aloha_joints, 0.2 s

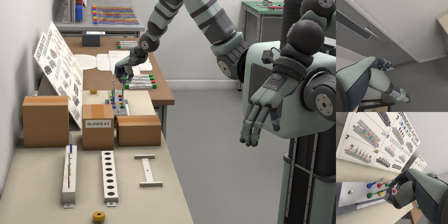R joints 151 15 -66 124 -13 12 13, 279 -598 140, 2 -7 -100, 37 -93 7, 0, tips 15 30 91, 16 44 92, 5 36 59, -8 34 52. L joints 166 55 44 98 80 -13 -43, 470 381 330, 0 0 -100, -97 -23 0, 81, tips 13 10 103, 18 -89 104, 3 -89 105, -11 -90 102. Torso joints 727. Base. Camera 1155 1148 718, -49 -80 -33, -86 51 4
[2.892, 0.954, 0.768, 1.719, 1.392, -0.234, -0.755, 1.00, 0.013, 0.010, 0.103, 0.018, -0.089, 0.104, 0.003, -0.089, 0.105, -0.011, -0.090, 0.102, 2.639, 0.263, -1.153, 2.164, -0.231, 0.205, 0.227, 0.00, 0.015, 0.030, 0.091, 0.016, 0.044, 0.092, 0.005, 0.036, 0.059, -0.008, 0.034, 0.052, 0.727, 0.000, 0.000, 0.000]

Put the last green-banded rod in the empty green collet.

[2.892, 0.954, 0.768, 1.718, 1.392, -0.234, -0.755, 1.00, 0.013, 0.010, 0.103, 0.018, -0.089, 0.104, 0.003, -0.089, 0.105, -0.011, -0.090, 0.102, 2.628, 0.273, -1.144, 2.162, -0.227, 0.217, 0.233, 0.00, 0.014, 0.032, 0.089, 0.016, 0.043, 0.091, 0.005, 0.036, 0.059, -0.008, 0.034, 0.052, 0.727, 0.000, 0.000, 0.000]
